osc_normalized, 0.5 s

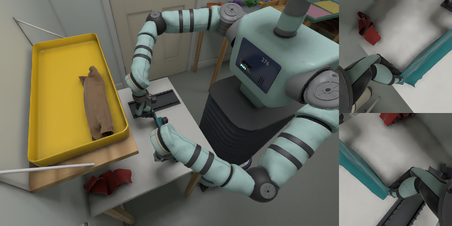R 487 -101 82, -62 6 -78, 78 3 -62, 0, tips 12 30 105, 17 41 105, 3 42 105. L 487 101 82, -62 -6 -78, -78 3 62, 0, tips 13 -30 106, 18 -41 105, 4 -42 105. Base. Camera 613 335 709, -26 -53 -80, -91 41 3

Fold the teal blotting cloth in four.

[0.198, 0.000, -0.177, 0.001, -0.017, 0.000, 1.00, 0.000, 0.000, 0.000, 0.000, 0.000, 0.000, 0.000, 0.000, 0.000, 0.205, 0.000, -0.174, 0.000, -0.016, -0.002, 1.00, 0.000, 0.000, 0.000, 0.000, 0.000, 0.000, 0.000, 0.000, 0.000, 0.000, 0.000, 0.000]
